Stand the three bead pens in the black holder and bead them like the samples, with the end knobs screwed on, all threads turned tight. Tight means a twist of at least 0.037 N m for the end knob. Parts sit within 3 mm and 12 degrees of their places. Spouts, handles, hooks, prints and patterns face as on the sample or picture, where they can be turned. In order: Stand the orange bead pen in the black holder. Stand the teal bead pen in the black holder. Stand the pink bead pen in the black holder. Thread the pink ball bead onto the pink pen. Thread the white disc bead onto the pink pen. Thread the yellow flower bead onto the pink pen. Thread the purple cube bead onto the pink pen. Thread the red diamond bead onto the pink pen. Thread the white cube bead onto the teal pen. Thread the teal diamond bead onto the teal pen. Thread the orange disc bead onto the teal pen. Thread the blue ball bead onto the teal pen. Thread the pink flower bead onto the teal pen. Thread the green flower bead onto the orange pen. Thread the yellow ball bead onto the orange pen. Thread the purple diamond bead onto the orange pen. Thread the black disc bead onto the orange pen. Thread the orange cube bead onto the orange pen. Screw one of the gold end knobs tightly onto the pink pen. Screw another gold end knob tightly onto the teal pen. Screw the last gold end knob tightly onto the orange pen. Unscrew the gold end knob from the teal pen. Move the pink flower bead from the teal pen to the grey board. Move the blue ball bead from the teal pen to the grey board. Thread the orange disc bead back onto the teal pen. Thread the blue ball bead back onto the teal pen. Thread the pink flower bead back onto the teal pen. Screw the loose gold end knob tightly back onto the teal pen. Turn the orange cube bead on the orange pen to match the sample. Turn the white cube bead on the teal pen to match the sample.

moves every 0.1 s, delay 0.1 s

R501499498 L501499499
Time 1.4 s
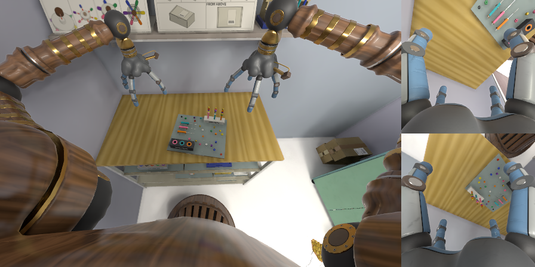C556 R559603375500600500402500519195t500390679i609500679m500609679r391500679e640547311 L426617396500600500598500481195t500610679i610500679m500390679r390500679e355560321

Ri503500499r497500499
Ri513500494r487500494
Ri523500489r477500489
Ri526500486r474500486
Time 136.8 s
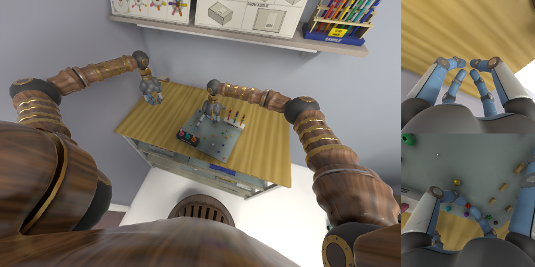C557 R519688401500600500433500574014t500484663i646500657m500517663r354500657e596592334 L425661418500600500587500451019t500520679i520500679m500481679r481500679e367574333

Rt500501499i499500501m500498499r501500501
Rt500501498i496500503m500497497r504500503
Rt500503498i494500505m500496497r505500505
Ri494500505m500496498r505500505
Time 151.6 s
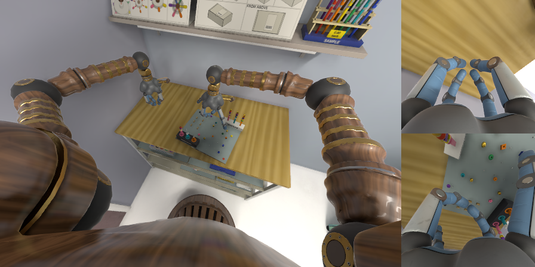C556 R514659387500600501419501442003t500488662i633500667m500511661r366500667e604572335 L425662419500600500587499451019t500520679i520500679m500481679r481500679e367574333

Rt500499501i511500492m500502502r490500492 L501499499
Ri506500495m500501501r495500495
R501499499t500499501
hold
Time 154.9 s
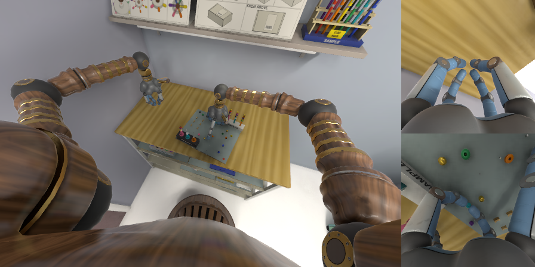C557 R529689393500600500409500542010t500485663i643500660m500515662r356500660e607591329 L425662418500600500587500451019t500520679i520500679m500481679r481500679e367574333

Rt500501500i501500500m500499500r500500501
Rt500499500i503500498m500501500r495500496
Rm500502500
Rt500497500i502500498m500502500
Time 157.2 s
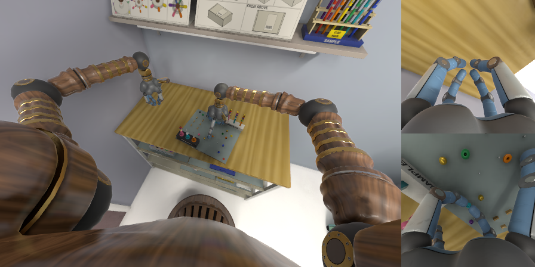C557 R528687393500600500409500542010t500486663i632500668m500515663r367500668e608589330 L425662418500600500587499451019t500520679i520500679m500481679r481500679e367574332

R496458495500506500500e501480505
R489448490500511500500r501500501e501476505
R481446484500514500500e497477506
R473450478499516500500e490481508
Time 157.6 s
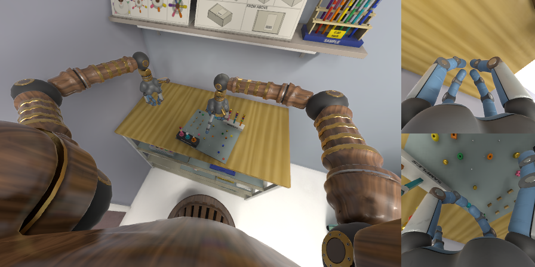C557 R525667391500600501415499553010t500486663i631500668m500515663r366500668e610579331 L425662418500600500587499451019t500520679i520500679m500481679r481500679e367574332

R464460472499518500500r499500499e483485510
R457470467499519500500e477491511
R453482464499520501500e473498511
R452493463500520501500r501500500e469502511
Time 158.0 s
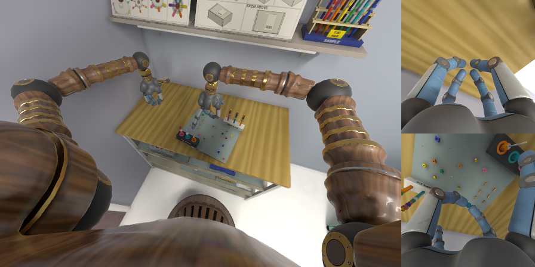C557 R508651378500600501434499575010t500486663i631500668m500515663r366500667e602574335 L425662419500600500587499451019t500520679i520500679m500481679r481500679e367574333

R452499463500519500500e465504511
R454499464499518500500e463506510
R462499470499515501500e469507507
R472500477500511501500
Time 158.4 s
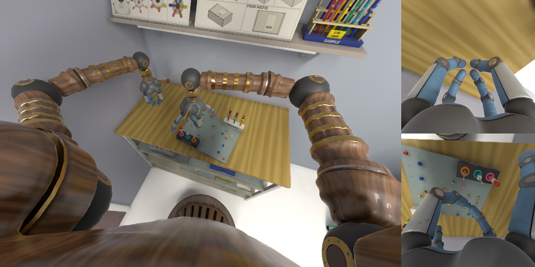C557 R487651362500600501458500591010t500486663i631500668m500515663r368500668e588575339 L425662419500600500587499451019t500520679i520500679m500481679r481500679e367574333

R484499486500506501500
hold
hold
hold
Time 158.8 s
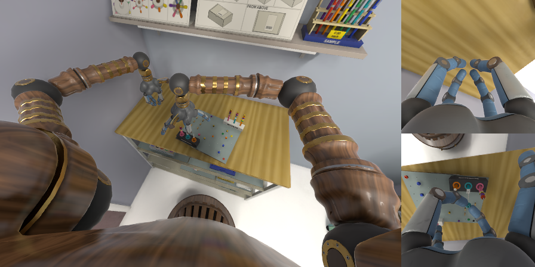C557 R481651358500600501465499594010t500486663i631500668m500515663r368500668e585576340 L425663419500600500587500451019t500520679i520500679m500481679r481500679e367574333

R500507499
R500513499499500500500
R500512499
R501508500
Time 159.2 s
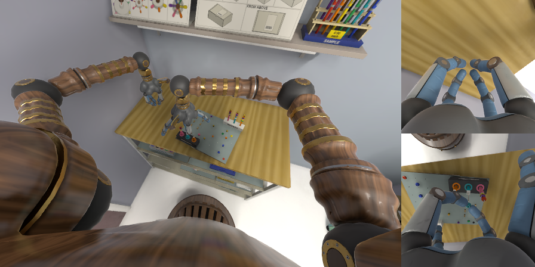C557 R481655358500600499465500594010t500486663i631500668m500515663r368500668e584579340 L425663419500600500587500451019t500520679i520500679m500481679r481500679e367574333

R501506499
R502506498
R502512498e498504500
R501518499
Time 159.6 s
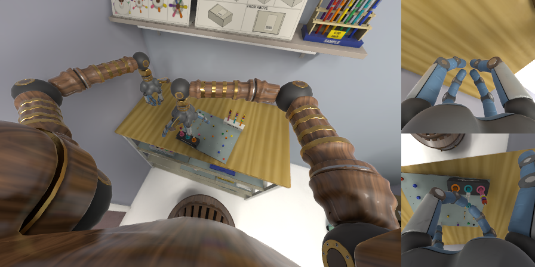C557 R481658358500600499465500594010t500486663i631500668m500515663r368500668e584581339 L425662419500600500587500451019t500520679i520500679m500481679r481500679e367574333

R500518499
R501516499m500498499
R501510499t500501500m500499500
R501504499t500499500m500501500
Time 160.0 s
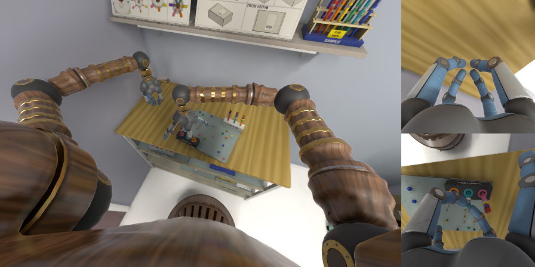C557 R481666358500600499465501594010t500486663i631500668m500515663r368500668e583584339 L425662419500600500587500451019t500520679i520500679m500481679r481500679e367574333

R501501498t500498500m500501500
Rt500497499m500502499
Rt500497500m500503500
Rt500497500i501500499m500504500r499500499
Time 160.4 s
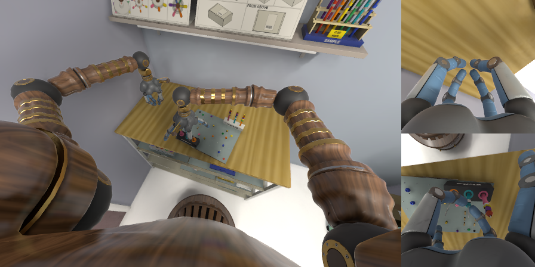C557 R481667358500600500465500594014t500483663i631500668m500516663r368500668e583585339 L425662419500600500587500451019t500520679i520500679m500481679r481500679e367574333

Ri508500495m500503500r493500495
Rt500498500i509500494r490500493
R501497499t500499500i509500494r491500493
R501486499501502500500i508500494r493500494
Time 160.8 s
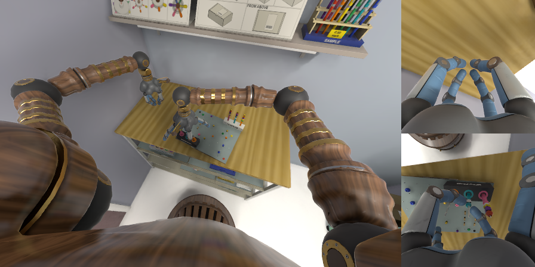C557 R481667358500600500465500594020t500481663i638500664m500520663r361500663e583585339 L425662419500600500587500451019t500520679i520500679m500481679r481500679e367574333

R503473499501504500500r495500496e503486502
R512462501500509500500i504500497m500499500e511482501
R522459502500515500500e519481499
R533472504500519500500e528488495
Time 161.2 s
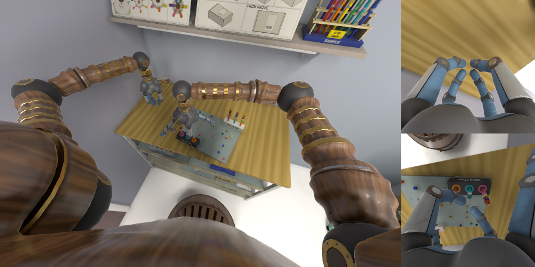C557 R485654359500600501476499597020t500480663i645500658m500520663r354500658e589577339 L425662419501600500587499451019t500520679i520500679m500481679r481500679e367574333

R541491506500521500500i501500499e532499491
R545512507499521500500e535510487
R545527507499519500500e535518484
R542537507500515500500e531522483
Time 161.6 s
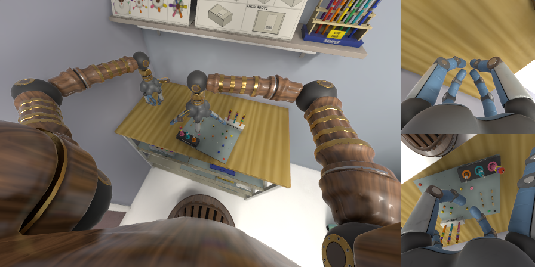C556 R503654362499600500507500600019t500480663i645500659m500519663r354500658e605580333 L425662419500600500587500451019t500520679i520500679m500481679r481500679e367574333

R537543506500512499500e524524484
R532546505500508499500e518524485
R526546504501505500500e513522487
R517537502e507520490
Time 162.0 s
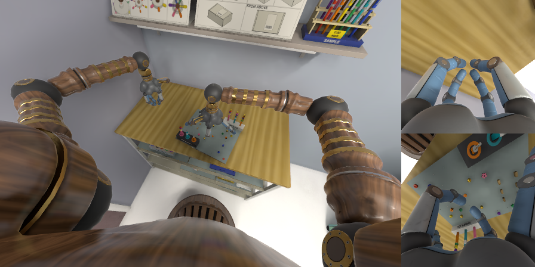C557 R518673365500600500523500597019t500480663i644500659m500519663r354500658e615591326 L425662419500600500587500451019t500520679i520500679m500481679r481500679e367574333

R509526500e500515495
R503513499
hold
hold
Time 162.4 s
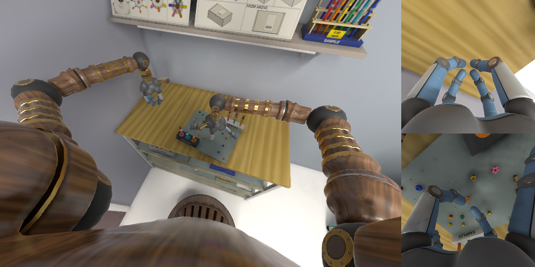C557 R521683366500600501525499597019t500480663i644500659m500519663r354500658e616594324 L425662419500600500587500451019t500520679i520500679m500481679r481500679e367574333

hold
R501506498
R501512497
R500512498499500500500
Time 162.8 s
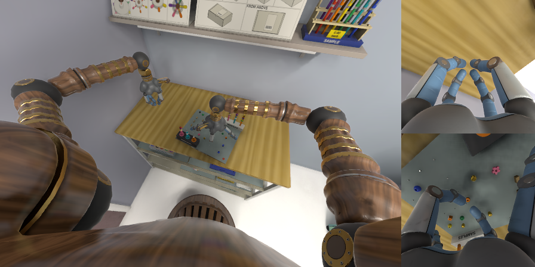C557 R521686366500600501524500597019t500480663i644500659m500519663r354500658e615596324 L425662419500600500587500451019t500520679i520500679m500481679r481500679e367574333

R500508499t500503500m500498500
R500504499t500505500m500495500
R501501499t500505500
R501500499t500505500m500495500
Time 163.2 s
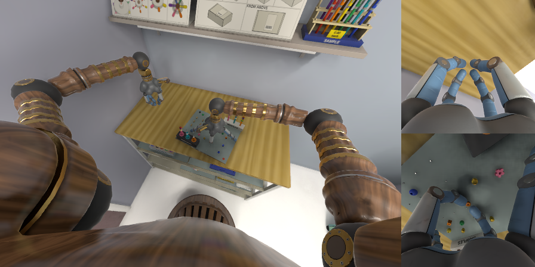C557 R521689366500600500524500597012t500484663i644500659m500516663r354500658e615598324 L425662419500600500587500451019t500520679i520500679m500481679r481500679e367574333

Rt500505500m500495500
Rt500505500m500495500
Rt500503500m500498500
Rt500502498i500500499m500497497r502500502
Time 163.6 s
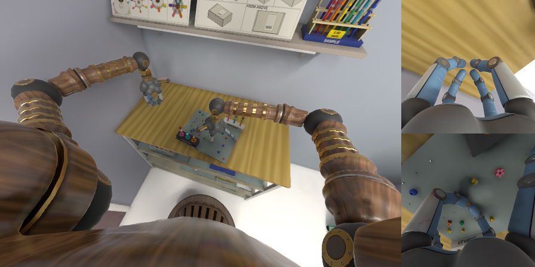C556 R521689366500600500524500597006t500488664i644500659m500513664r354500658e615598324 L425662419500600500587500451019t500520679i520500679m500481679r481500679e367574333

Ri498500502m500496496r505500504
R501499499i496500503r506500505
R501496499i498500502r505500504
R500493499i498500501r506500505
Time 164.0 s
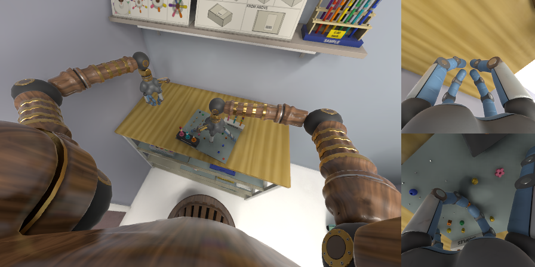C557 R521688366500600500524500597006t500487663i638500664m500513663r360500662e615597324 L425662419500600500587499451019t500520679i520500679m500481679r481500679e367574333

R500489499m500497498r506500505
R501480498500499500500e500489504
R501469498500498500500i503500498r501500501e502480506
R500454499500495500500
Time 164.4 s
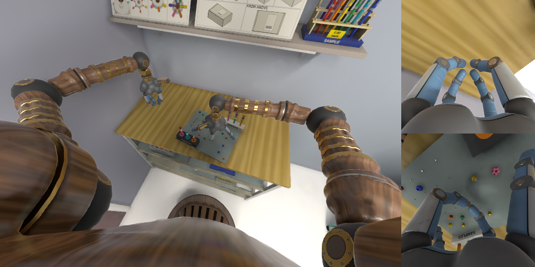C557 R521679366500600500523500597006t500488663i633500668m500513663r365500667e616592325 L425662419500600500587500451019t500520679i520500679m500481679r481500679e367574333

R496442498500491500500t500502498m501497498r498500498
R485442496500488499500e490470513
R471449493500487499500e476470519
R455463491499486500500e462479522
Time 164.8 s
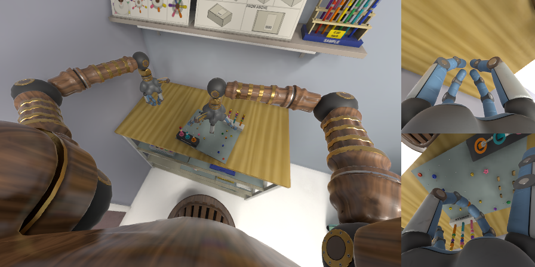C556 R514655364500600501506499600006t500487663i637500665m500513663r367500668e612579330 L425662419500600500587500451019t500520679i520500679m500481679r481500679e367574333

R445479489499486500500e453489522
R442491488500487500500e447496520 L501499499
R444497489500488500500e449500516
R456499490500491501500e458501511
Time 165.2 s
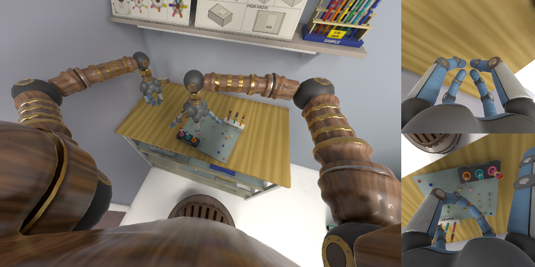C557 R489649360501600500486500599006t500487663i637500665m500513663r368500669e591575339 L425662419500600500587499451019t500520679i520500679m500481679r481500679e367574333

R470499492500494501500
R486499496
R497500498
hold
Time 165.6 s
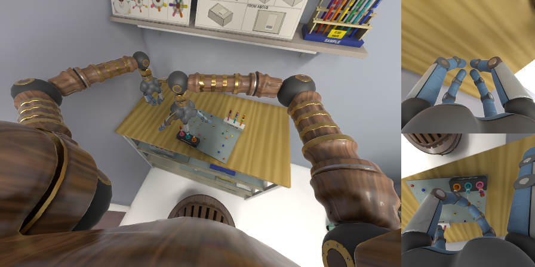C557 R481649358501600500480500598006t500487663i638500665m500513663r368500669e583575340 L425662419500600500587500451019t500520679i520500679m500481679r481500679e367574333

hold
R502507499501500501500
R502514499
R502512499
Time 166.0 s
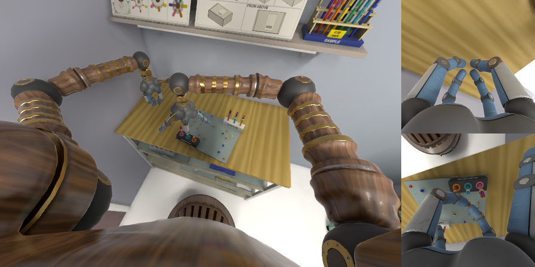C557 R481653358500600500480500598006t500487663i638500665m500513663r368500669e584578340 L425662419500600500587500451019t500520679i520500679m500481679r481500679e367574333

R501507499
R501506499
R501506498
R501509498
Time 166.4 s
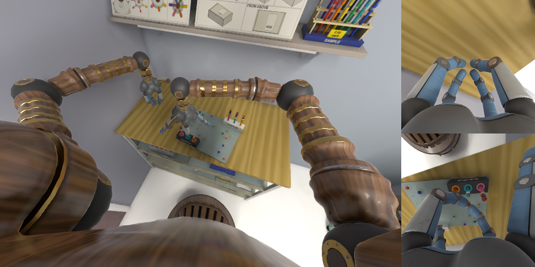C557 R481656358500600500481500598006t500487663i638500665m500513663r368500669e584580340 L425662419500600500587500451019t500520679i520500679m500481679r481500679e367574333

R501512499
R501512499e498506499
R501510499m500498499r495500496e497502500
R500507499t500501500m500499500r498500499
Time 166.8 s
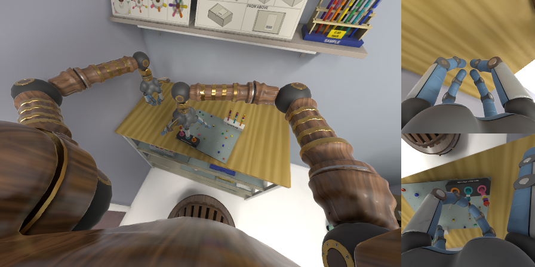C557 R481662358500600500481500598006t500487663i638500665m500513663r368500669e584582339 L425662419500600500587500451019t500520679i520500679m500481679r481500679e367574333

R501503499t500499500m500501500r499500500
R501500498t500498500
Rt500497500m500503500
Rt500494500i503500497m500506500r495500496
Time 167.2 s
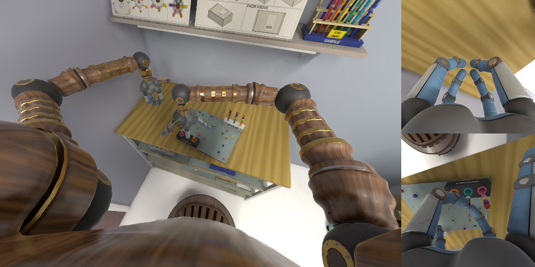C557 R481663358500600501481499598009t500486663i638500665m500514663r368500669e584582339 L425662419500600500587500451019t500520679i520500679m500481679r481500679e367574333

R501499499i506500495r493500494
Rr494500496
R501497499i505500496r488500490
R501484499t500499500i505500495m500501500
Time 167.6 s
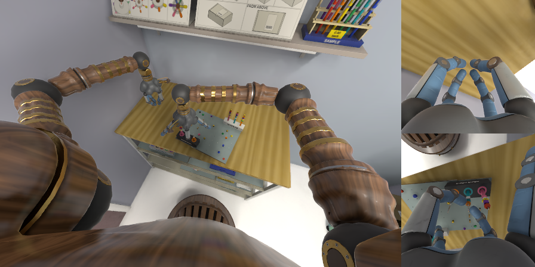C557 R481663358500600500481499598019t500481663i642500661m500519663r363500666e584582339 L425662419500600500587500451019t500520679i520500679m500481679r481500679e367574333

R503470498r493500494
R510466494i504500497r495500496
R521470489i503500497e520484498
R537483483i505500496e533489493
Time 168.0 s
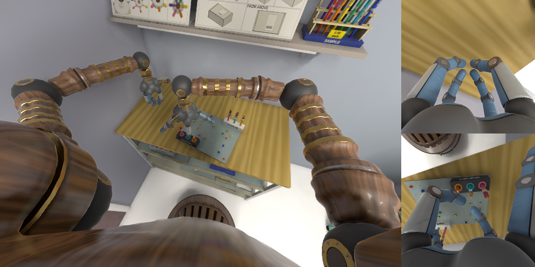C557 R486650356500600501481499598020t500480663i644500660m500520663r354500658e590576339 L425662418501600500587499451019t500520679i520500679m500481679r481500679e367574333

R550499477e546501486
R555515474e551511480
R554527475e548515477
R549537477
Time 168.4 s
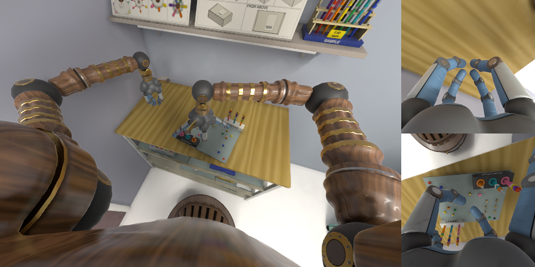C556 R508655346499600501480499598020t500480663i646500657m500520663r354500657e612579331 L425662419500600500587500451019t500520679i520500679m500481679r481500679e367574333

R545542478499500499500
R540546480e533523474
R534548484e526521476
R523541489e516518483
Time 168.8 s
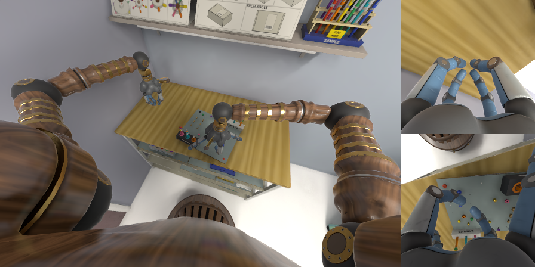C556 R526675338500600500480499598020t500480663i646500657m500520663r354500657e627589319 L425662419500600500587499451019t500520679i520500679m500481679r481500679e367574333

R513530494
R506516497
hold
hold
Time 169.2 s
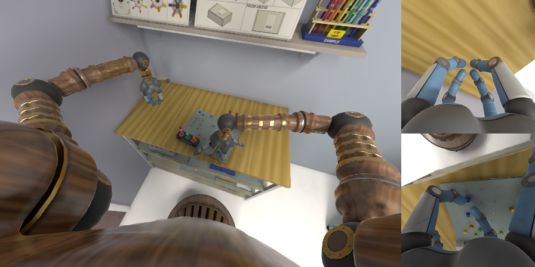C556 R529684337500600500480500598020t500480663i646500657m500520663r354500657e629593316 L425662419500600500587499451019t500520679i520500679m500481679r481500679e367574333

hold
R500505498
R499511498
R500511498
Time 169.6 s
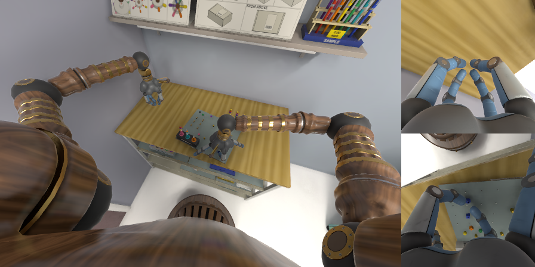C556 R529686337500600500480500598020t500480663i646500657m500520663r354500657e629595316 L425662419500600500587500451019t500520679i520500679m500481679r481500679e367574333

R501508499t500503500m500497500
R501505499t500505500m500495500
Rt500505500m500495500
Rt500501499m500499499
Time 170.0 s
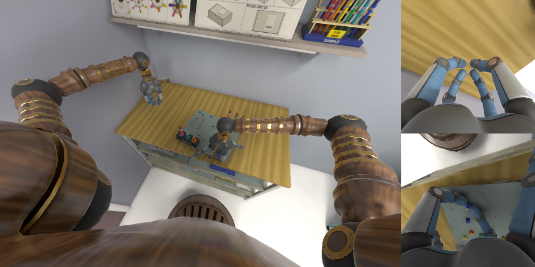C556 R529689336500600500480500598012t500484663i646500657m500516663r354500657e628596315 L425662419500600500587500451019t500520679i520500679m500481679r481500679e367574333

Rt500502498i497500503m500496497r502500502
Ri494500505r505500504
Ri494500505r506500505
Ri495500504m500498499r505500504
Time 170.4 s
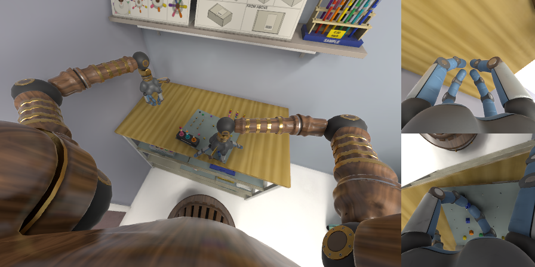C556 R529689336500600500480500598010t500485662i641500662m500515662r358500661e628596315 L425662419500600500587500451019t500520679i520500679m500481679r481500679e367574333

R501498499i494500504r507500505
R501497499i494500504r507500505
R501494499i494500504r506500505
R500490499i496500503r505500503
